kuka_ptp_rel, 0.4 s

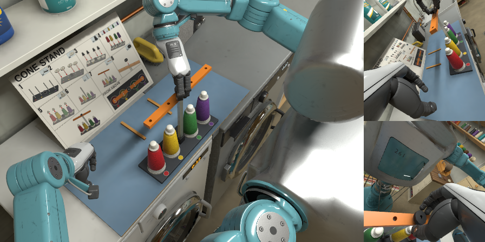R joints 103 11 -76 73 128 -98 -75, 416 3 278, 0 1 -100, -82 57 1, 35, tips 15 22 124, 21 72 125, 4 72 125. L joints 118 79 -103 111 111 -61 -26, 444 311 214, 0 0 -100, -57 82 0, 15, tips 15 -26 125, 15 -68 125, 6 -43 74. Torso joints 309. Base. Camera 64 435 859, 38 -47 -79, -78 -62 0

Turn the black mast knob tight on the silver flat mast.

R: PTP_REL {A1 -0.16, A2 4.19, A3 0.08, A4 6.16, A5 -1.56, A6 7.18, A7 10.38}
R: GRIP(27.9)
R: SET_thumb({thumb_x 0.7, thumb_y 5.8, thumb_z 0.6})
R: SET_index({index_x 0.0, index_y -4.5, index_z 0.0})
R: SET_middle({middle_x 0.0, middle_y -1.9, middle_z 0.1})
L: PTP_REL {A1 0.03, A2 -0.02, A3 0.01, A4 0.08, A5 -0.06, A6 0.00, A7 0.12}
L: GRIP(15.3)
